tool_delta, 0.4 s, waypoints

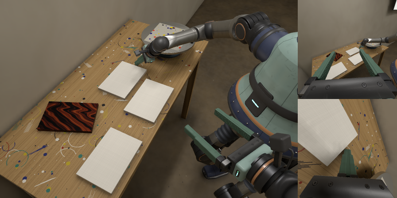R -53 772 917, -49 79 37, -24 -53 81, 0. L 132 416 291, -54 16 83, 84 2 54, 80. Camera 795, 1 76 65, 100 -1 0

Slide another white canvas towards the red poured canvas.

R533476496500500501501 L500500500
